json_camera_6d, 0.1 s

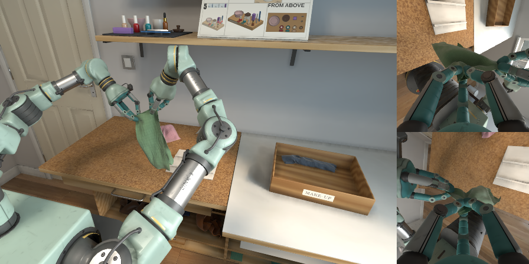R -172 -90 836, -47 57 67, 69 71 -12, 0, tips 0 -4 148, 6 4 149, -9 7 149. L -248 -61 880, 64 75 17, 77 -63 -9, 2, tips 0 9 148, 7 -5 149, -8 -5 149. Base. Camera 666, 1 -88 -47
{"right": {"position": [-0.172, -0.090, 0.836], "rotation": [0.548, -0.404, 0.732, 0.691, 0.712, -0.124], "gripper": 0.000, "thumb": [0.000, -0.004, 0.148], "index": [0.006, 0.004, 0.149], "middle": [-0.009, 0.007, 0.149]}, "left": {"position": [-0.248, -0.061, 0.880], "rotation": [-0.040, -0.186, 0.982, 0.771, -0.631, -0.088], "gripper": 0.002, "thumb": [0.000, 0.009, 0.148], "index": [0.007, -0.005, 0.149], "middle": [-0.008, -0.005, 0.149]}, "base": [0.000, 0.000, 0.000]}

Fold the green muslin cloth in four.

{"right": {"position": [-0.171, -0.096, 0.836], "rotation": [0.605, -0.389, 0.695, 0.653, 0.742, -0.154], "gripper": 0.007, "thumb": [0.000, 0.011, 0.140], "index": [-0.012, -0.006, 0.137], "middle": [0.010, -0.006, 0.137]}, "left": {"position": [-0.253, -0.076, 0.877], "rotation": [-0.086, -0.285, 0.955, 0.794, -0.598, -0.108], "gripper": 0.006, "thumb": [0.000, -0.008, 0.140], "index": [-0.011, 0.007, 0.137], "middle": [0.010, 0.006, 0.137]}, "base": [0.000, 0.000, 0.000]}
